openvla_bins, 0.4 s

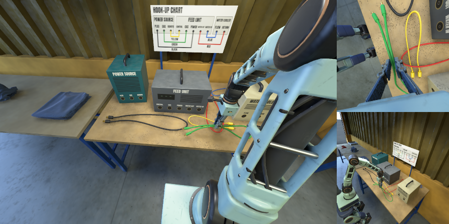R 284 72 655, -1 70 72, 8 -71 70, 14. Base. Camera 661, 0 -69 -72

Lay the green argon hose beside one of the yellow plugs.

183 159 156 128 130 131 15 128 128 128
